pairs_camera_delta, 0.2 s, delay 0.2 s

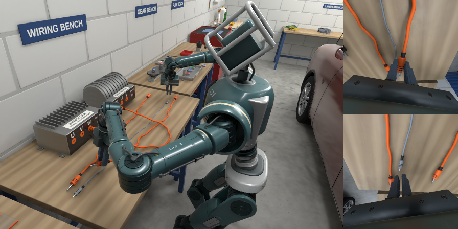R -18 -138 1454, -6 70 71, -100 -4 -4, 8. L -265 177 887, -24 92 31, 73 38 -57, 17. Base. Camera 685, 6 -86 -50

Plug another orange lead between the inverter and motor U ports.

R: position x=+31 y=-16 z=+34 rotation rx=-0.6 ry=+7.7 rz=+4.5 grip=+26 | L: position x=+0 y=+0 z=+0 grip=-17 | base forward=+0 left=+0 turn_left=+0.0
